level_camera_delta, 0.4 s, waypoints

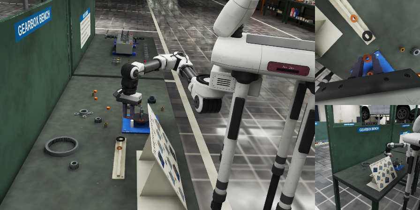R -93 662 1334, 0 100 0, -92 0 39, 24. Base. Camera 786, 3 41 91, 100 -7 0

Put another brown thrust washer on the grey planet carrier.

R517511643500535499494 B500500500
